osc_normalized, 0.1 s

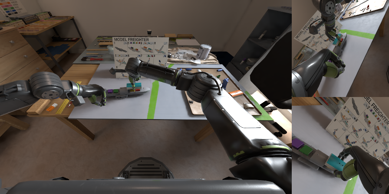R 585 83 93, -3 0 -100, 99 11 -3, 40, tips 16 19 124, 24 74 125, 6 74 125, -10 43 56, -22 42 51. L 395 223 142, 0 -1 -100, -84 54 -1, 0, tips 15 -41 124, 24 -49 125, 6 -50 125, -10 -41 61, -21 -40 55. Base. Head 0 49. Camera 100 2 535, 65 0 -76, 0 -100 0

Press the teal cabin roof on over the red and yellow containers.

[0.000, 0.000, 0.000, 0.000, 0.000, 0.000, 0.47, 0.000, 0.000, 0.000, 0.000, 0.000, 0.000, 0.000, 0.000, 0.000, 0.000, 0.000, 0.000, 0.000, 0.000, 0.000, 0.000, 0.000, 0.000, 0.000, 0.000, 0.000, 1.00, 0.000, 0.000, 0.000, 0.000, 0.000, 0.000, 0.000, 0.000, 0.000, 0.000, 0.000, 0.000, 0.000, 0.000, 0.000, 0.000, 0.000, 0.000, 0.000, 0.000]
